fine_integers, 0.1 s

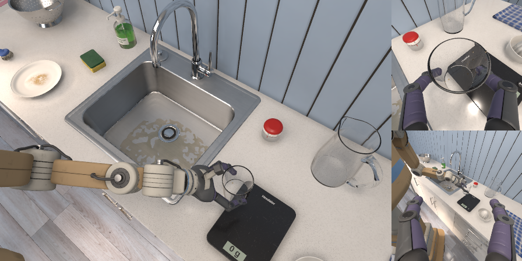R 340 -118 1363, 6 94 -34, 100 -5 5, 126, tips 0 -74 146, 0 74 147. L 488 356 1023, 79 9 -60, 10 -99 -1, 66, tips 0 46 146, 0 -37 146. Camera 378 95 1725, 3 54 -84, 99 -12 -4
34024,-11800,136344,-14871,-14696,-10941,12610,0,-7437,14613,0,7362,14675,48837,35596,102319,-27649,-1345,-13709,6621,0,4552,14605,0,-3729,14627

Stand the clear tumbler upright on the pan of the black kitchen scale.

34037,-11810,136355,-14857,-14702,-10952,12610,0,-7436,14613,0,7360,14675,51637,30939,101657,-27956,-504,-13943,5161,0,1901,14192,0,141,13336
